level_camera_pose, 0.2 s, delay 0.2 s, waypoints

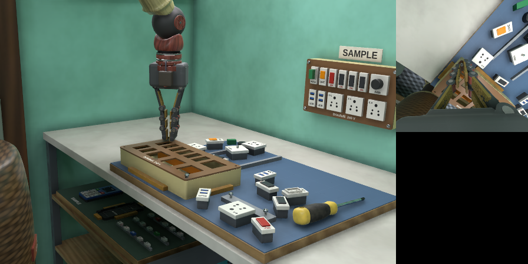R -69 296 1145, 1 100 1, 99 -1 -15, 8. Camera 380, 1 25 97, 100 -2 0
R483574536501600501599499485008

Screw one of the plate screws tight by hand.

R482574536500600501588500452015
